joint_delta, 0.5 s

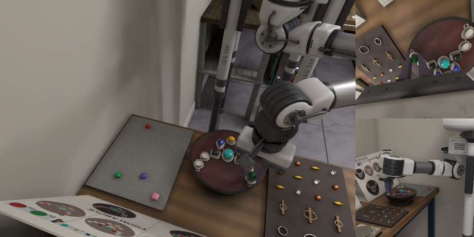R joints -63 100 88 122 80 86 -46, 646 7 99, 0 0 -100, -23 -97 0, 17. Torso joints 653. Camera 994 -75 590, -67 -22 -71, -32 95 1

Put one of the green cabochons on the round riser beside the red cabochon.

R501496508499507496500515
